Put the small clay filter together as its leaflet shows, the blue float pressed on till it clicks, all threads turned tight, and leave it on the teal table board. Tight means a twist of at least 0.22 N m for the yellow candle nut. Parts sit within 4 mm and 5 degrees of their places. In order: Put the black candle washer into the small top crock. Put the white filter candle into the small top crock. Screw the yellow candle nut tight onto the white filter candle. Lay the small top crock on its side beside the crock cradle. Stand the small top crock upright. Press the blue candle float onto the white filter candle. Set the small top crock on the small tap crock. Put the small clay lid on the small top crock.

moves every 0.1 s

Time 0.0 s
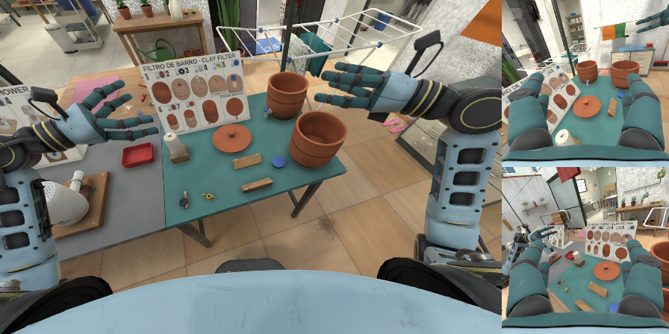C557 R541547335415507552552526581112t519434631i519566631m481566631r481434631e601600257 L432562333573507567566517427112t519566631i519434631m481434631r481566631e398604235

R500499499 L500499499
B501497502
B505489507
B511478514
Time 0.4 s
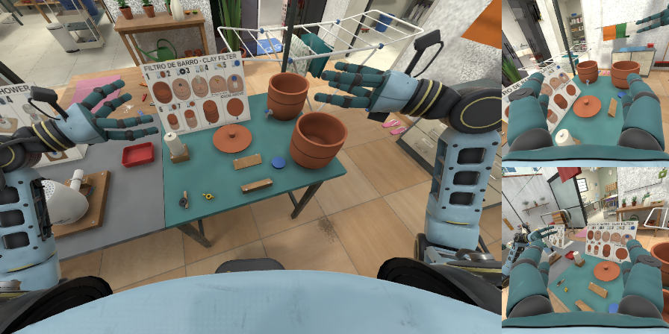C557 R541546335415507552552526581112t519434631i519566631m481566631r481434631e601600257 L432562333574507567566517427112t519566631i519434631m481434631r481566631e398604236

B517466521
R506502502 B521456527
B525449533
B529443536
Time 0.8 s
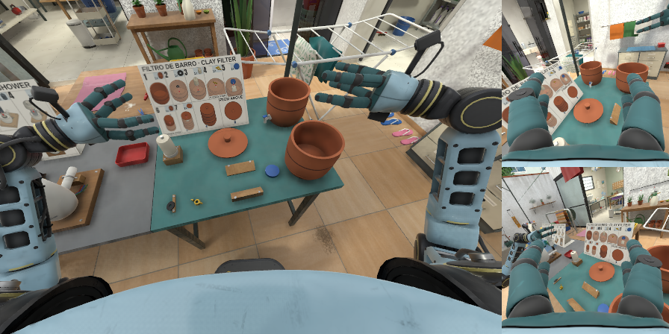C557 R541547335415507552552526581112t519434631i519566631m481566631r481434631e598600254 L432562333574507567566517427112t519566631i519434631m481434631r481566631e395604236

B531440539
B531438539
B530440539
B529443536
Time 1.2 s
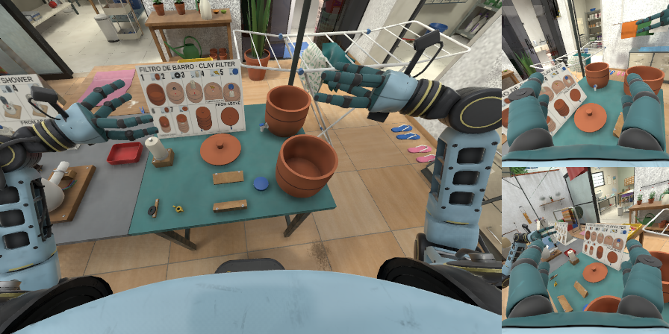C557 R541547335415507552552526581112t519434631i519566631m481566631r481434631e598600254 L431562333573507567566517427112t519566631i519434631m481434631r481566631e395604235

B526449533
B522456528
B516465522
B511476515
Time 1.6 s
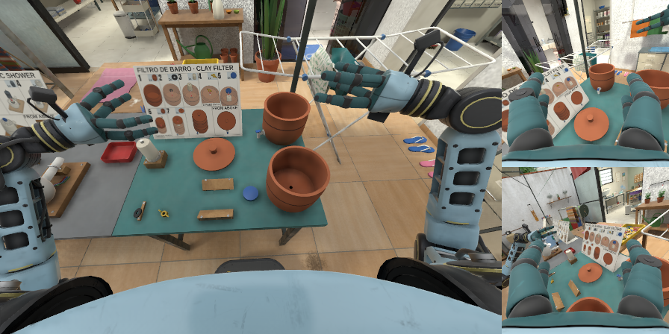C557 R541547334415507552552527581112t519434631i519566631m481566631r481434631e599600255 L431562333573507567566517427112t519566631i519434631m481434631r481566631e396604235

B505488508
L497500497
hold
hold
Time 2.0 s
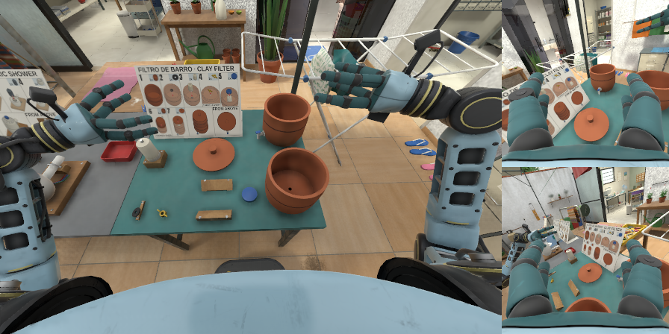C557 R541547335415507552552526581112t519434631i519566631m481566631r481434631e601600257 L432562333573507567566517427112t519566631i519434631m481434631r481566631e399604236

hold
hold
hold
hold
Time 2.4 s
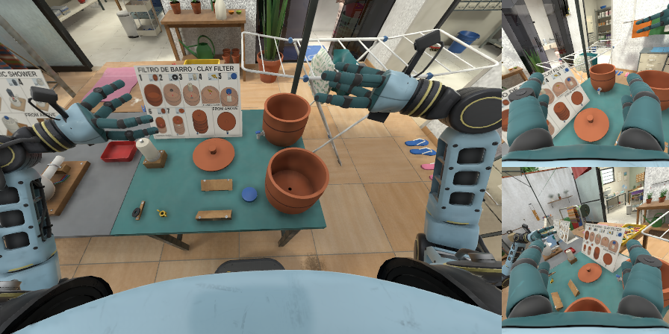C557 R541547335415507552552526581112t519434631i519566631m481566631r481434631e601600257 L432562333574507567566517427112t519566631i519434631m481434631r481566631e398604235

hold
hold
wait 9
L502499499499501499500
L506499499496502498500
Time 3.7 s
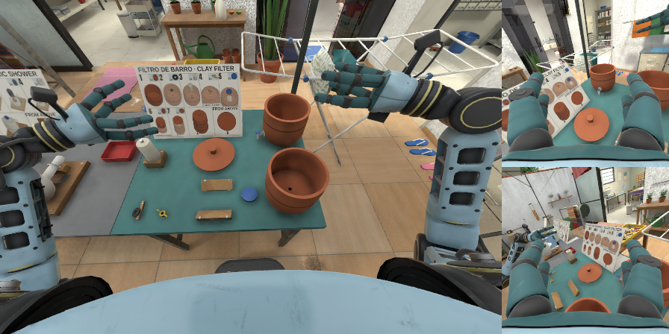C557 R541547335415507552552526581112t519434631i519566631m481566631r481434631e601600257 L432562333574507567566517426112t519566631i519434631m481434631r481566631e398604236

L511498500493503497500
L517498500488504495500e494494511
L523498500483506493500e492492515
L528499499478507492500e490490518
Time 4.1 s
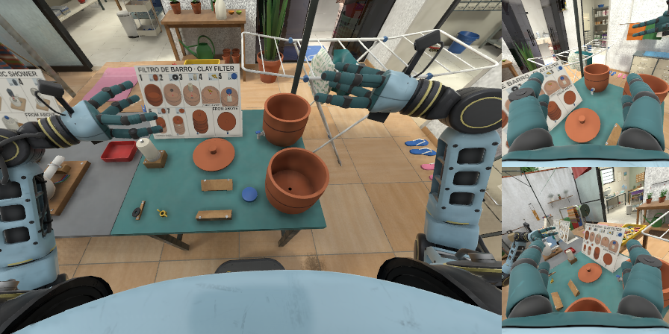C557 R541547335415507552552526581112t519434631i519566631m481566631r481434631e601600257 L436561333577511563563505423112t519566631i519434631m481434631r481566631e396603238

L532500498472507491500e487486521
L535501496467506491500e485482523
L536504495462504492500e483479524
L535508493457501493500e482475525
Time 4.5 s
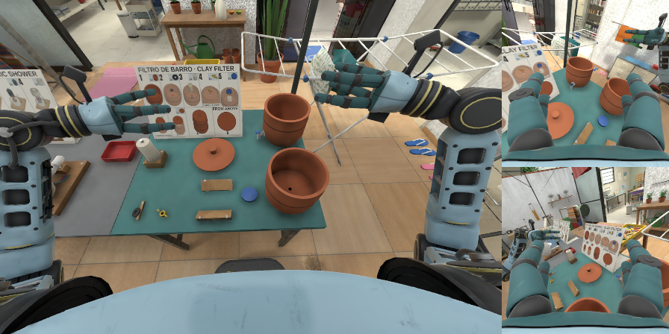C557 R541547335415507552552526581112t519434631i519566631m481566631r481434631e601600257 L447562332582522552557474422112t519566631i519434631m481434631r481566631e392598245

L532512492452497495500
L527517490448492497500
L520521490445486499500
L512526489442479501500e480461518
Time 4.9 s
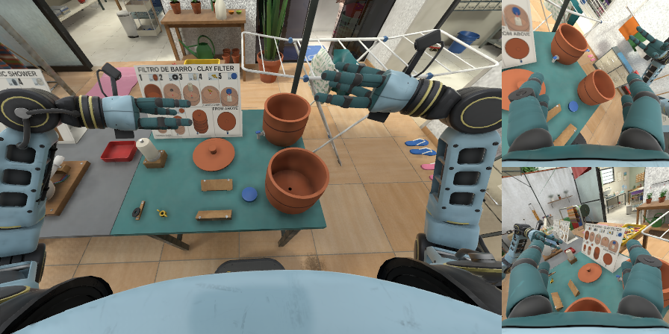C557 R541547335415507552552526581112t519434631i519566631m481566631r481434631e601600257 L456567330581543539558436450112t519566631i519434631m481434631r481566631e386589252

L503529489441472504500e480458515
L492531489442464506500e480455510
L481532489443456507500e481455505
L471531490446448508500e483456501
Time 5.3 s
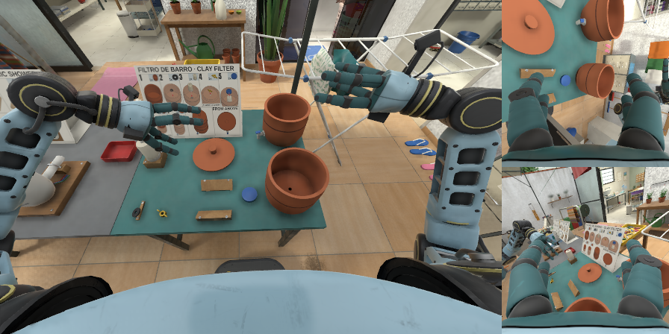C557 R541547335415507552552526581112t519434631i519566631m481566631r481434631e601600256 L455577326567569529567428518112t519566631i519434631m481434631r481566631e380575256

L461530490449441508500e484458495
L453528489453436509500e485459490
L446525487457431509500e487463486
L442521485462428508500e489465483
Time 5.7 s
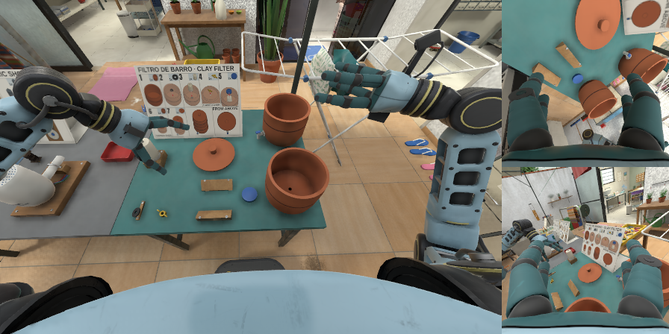C557 R541547335415507552552526581112t519434631i519566631m481566631r481434631e601600256 L442587323542588522536461585112t519566631i519434631m481434631r481566631e375562253

L440518483467426508500e491470481
L439515481472426508500e491474477
L441513479476427507500e493479477
L443511477480430506500e495483476
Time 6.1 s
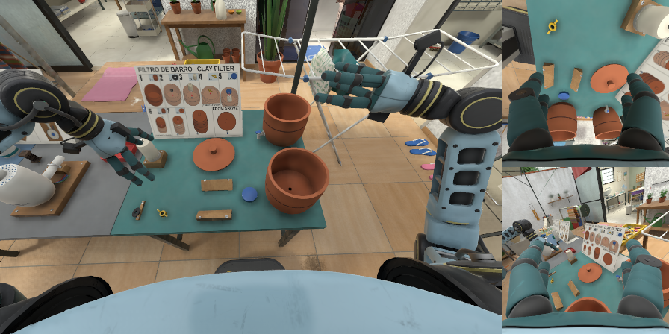C557 R541547335415507552552526581112t519434631i519566631m481566631r481434631e601600257 L423593318519597515462493592112t519566631i519434631m481434631r481566631e372553246

L448509476483433506500e497487476
L453508476486438505500
L459507476489443505500
L465506478491450504500
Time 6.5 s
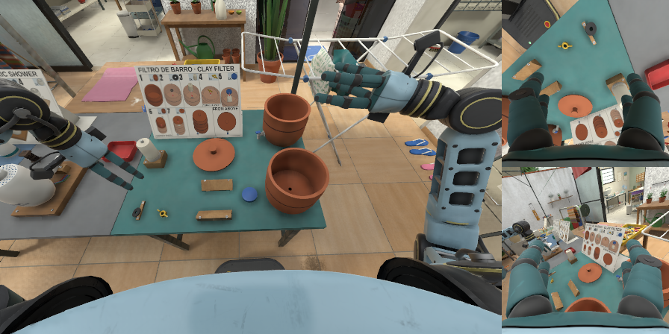C557 R541547335415507552552526581112t519434631i519566631m481566631r481434631e601600257 L407596311506600507412502547112t519566631i519434631m481434631r481566631e371549238

L471505479492457504500e499496484
Re500501503 L477504482494464503500e500501487
L482503486495472502500
L488502490497480502500
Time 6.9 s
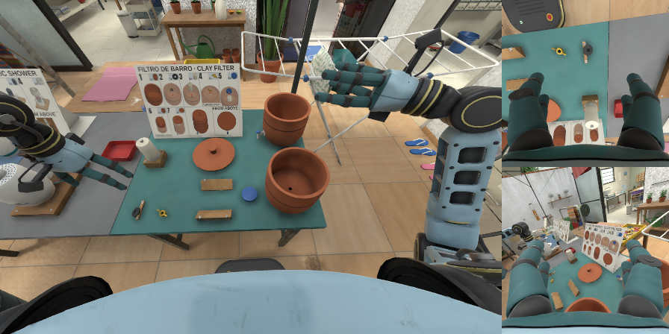C557 R541546335415507552552526581112t519434631i519566631m481566631r481434631e601600257 L398597305501600502400501506112t519566631i519434631m481434631r481566631e371547233

L493501493498488501500
hold
hold
hold
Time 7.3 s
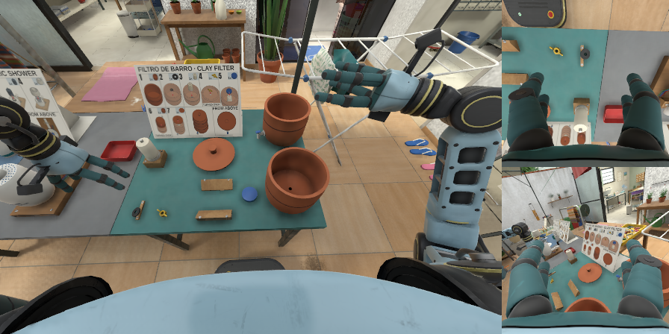C557 R541546335415507552552526581112t519434631i519566631m481566631r481434631e601600257 L396597304500600500400500495112t519566631i519434631m481434631r481566631e371547232

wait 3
L501500498
hold
L501499498
hold
hold
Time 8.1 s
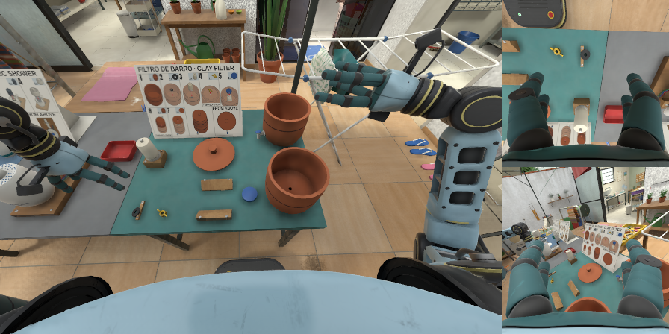C557 R541546335415507552552526581112t519434631i519566631m481566631r481434631e601600257 L396597303500600500400500495112t519566631i519434631m481434631r481566631e371547231

R516500500500504500500t500509500i500491500m500491500r500509500 L500508499t500490500i500510500m500510500r500490500
R532500501500509500500t500512500i500488500m500488500r500512500 L500516499t500488500i500512500m500512500r500488500
R546500501500513500500t500511500i500489500m500489500r500511500 L501523499t500489500i500512500m500512500r500488500
R552499500500514500500t500511499i500490499m500490499r500510499 L501525499t500489500i500511500m500511500r500489500
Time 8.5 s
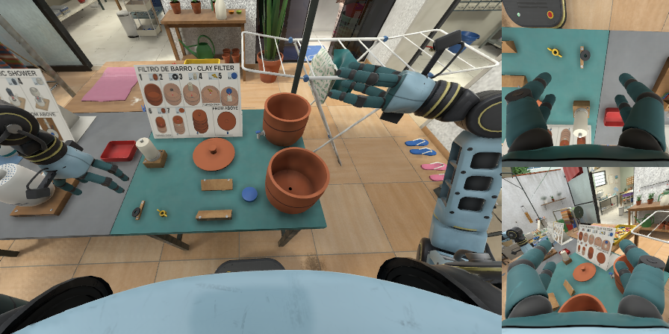C557 R550547335420507559559526577092t519446631i519555632m481555632r481445632e601600254 L396602303500600500400500495092t519554631i519446631m481446631r481554631e371547231

R554499498500515500500t500511500i500489500m500489500r500511500 L501528499t500489499i500511500m500511500r500489500
R554499497500516500500t500511500i500489500m500489500r500511500 L500530499500499500500t500489495i500511496m500511496r500489496
R554500495500516500500t500512500i500488500m500488500r500512500 L500532499t500488488i500511491m500511491r500489491
R554500493500517500500t500512500i500489500m500489500r500511500 L500534498t500484483i500514485m500514485r500486485
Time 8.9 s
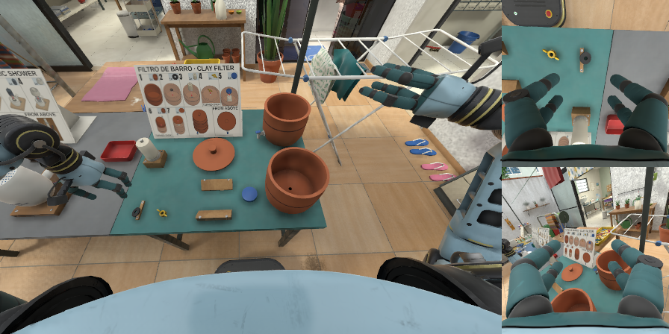C557 R567546335430507572570526566066t519460631i519542631m481542631r481458631e601602248 L396612304500600499400500495064t519539624i519459627m481459627r481541627e371548232

R554500490500517500500t500512500i500489500m500489500r500511500 L500533498t500486485i500515483m500515483r500485483
R554499488500518500500t500512500i500488500m500488500r500512500 L500532498t500496498i500506498m500506498r500494498
R552499487500518500500t500505500i500488500m500488500r500512500 L500528499t500494498i500514495m500514495r500486495
R547499487500517500500t500505500i500495500m500495500r500505500 L500526499t500499499i500501499m500501499r500499499
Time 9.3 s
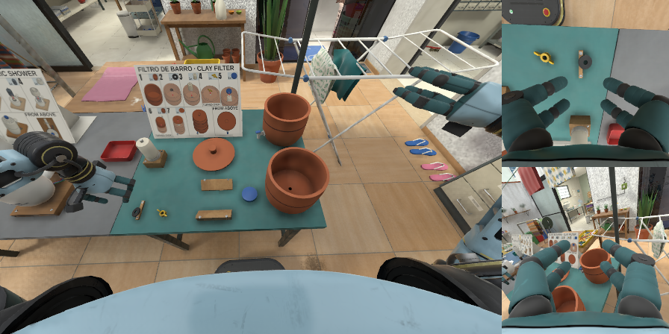C557 R584546332445507583581526552042t519471631i519530632m481530632r481470631e600603243 L396622303500600499400500494040t519528616i519472618m481472618r481528618e371549233

R534500490500512500500i500495500m500495500r500505500 L501524499t500491494i500512493m500512493r500488493
Rt500506498i500493498m500493498r500507498 L501522499t500487491i500518488m500518488r500482488
Rt500501500i500498500m500498500r500502500 L500515499t500500499i500499499m500499499r500501499
Ri500499500m500499500r500501500 Lt500498498i500506494m500506494r500494494
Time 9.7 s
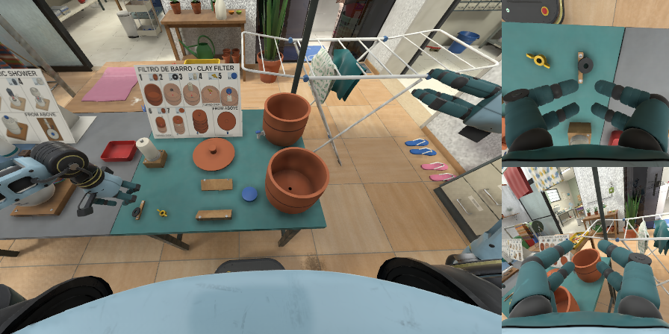C557 R590547330452507587585526545034t519475631i519525631m481525631r481475631e599604241 L396628303500600499400500494022t519520610i519482611m481482611r481518611e371551235

R501499499500501500500 Lt500508502i500489501m500489501r500511501
Lt500506501i500492500m500492500r500508500
L501500499t500506502i500491502m500491502r500509502
hold
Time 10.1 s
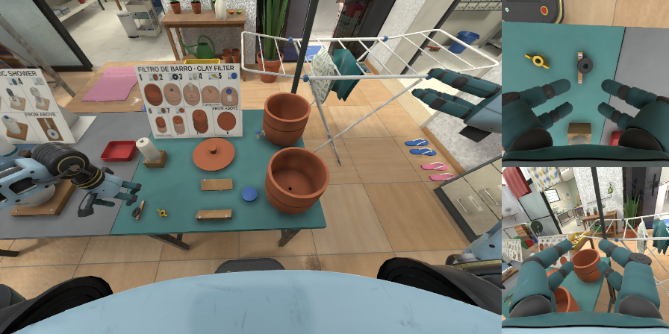C557 R591546330452507588586526545036t519474631i519526631m481526631r481474631e599604240 L396629303500600500400500494037t519527611i519474611m481474611r481526611e371551235

hold
hold
R500500498
R500499498
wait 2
L500511500
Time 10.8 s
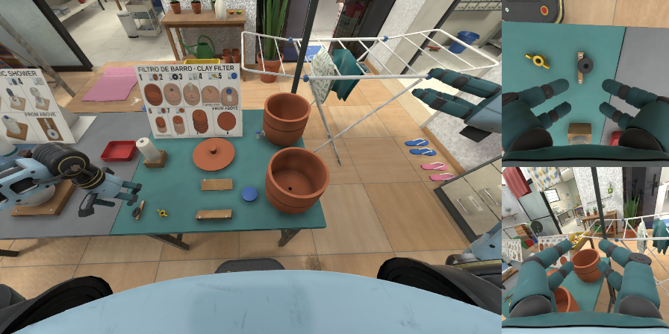C557 R591546330452507588586526545036t519474631i519526631m481526631r481474631e599604240 L396629303500600500400500494039t519527612i519473612m481473612r481527612e371551235

L499522501
L499532501
L499536501
L500537501
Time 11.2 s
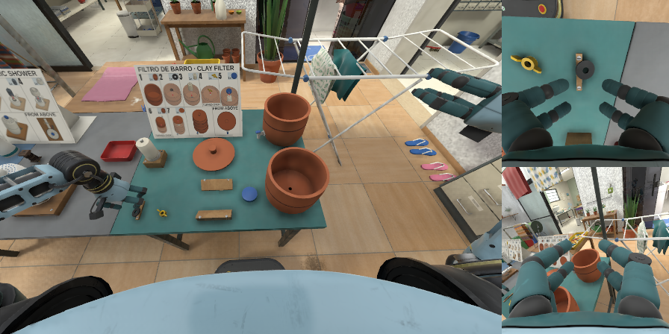C557 R591546330452507588586526545036t519474631i519526631m481526631r481474631e599604240 L396638304500600499400500494039t519527612i519473612m481473612r481527612e371553238

L500536500501500501500
L500531500
L500525499
L500516499
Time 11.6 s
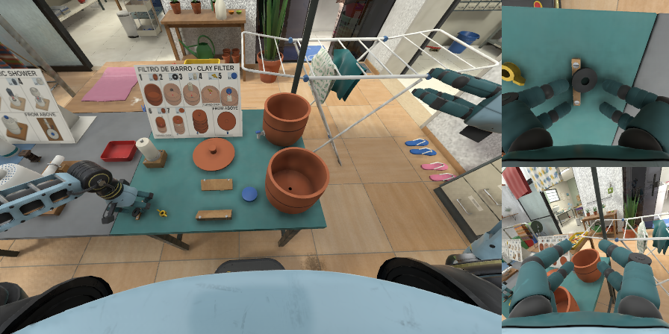C557 R591546330452507588586526545036t519474631i519526631m481526631r481474631e599604240 L396648304500600500400500494039t519527612i519473612m481473612r481527612e371556242

L500508499501500500500
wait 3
L500502499
L500503499
hold
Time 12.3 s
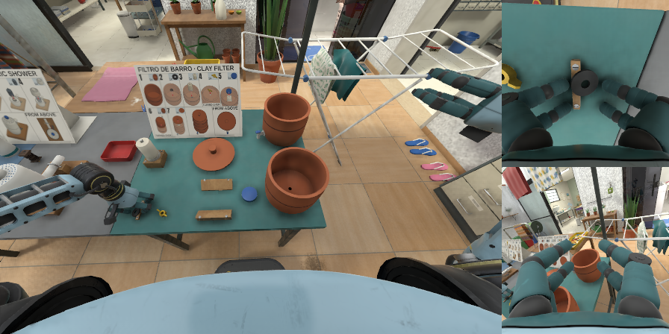C557 R591546330452507588586526545036t519474631i519526631m481526631r481474631e599604241 L396649304500600500400500494038t519527612i519473611m481473611r481527612e371557242

hold
Li500499501
hold
Lm500499501
hold
Lt500497498i500503498m500503498r500497498
Lt500490498i500510498m500510498r500490498
L500503499t500490498r500490498
